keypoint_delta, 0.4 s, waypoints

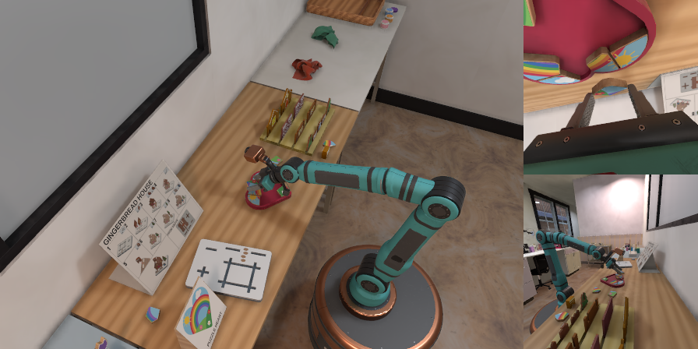R -20 1378 1178, -70 66 26, -36 -1 -93, 60. Base. Camera 1453, 1 75 66, 100 -1 0

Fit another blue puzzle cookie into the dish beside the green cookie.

R510501478587499549527500604 B500500500
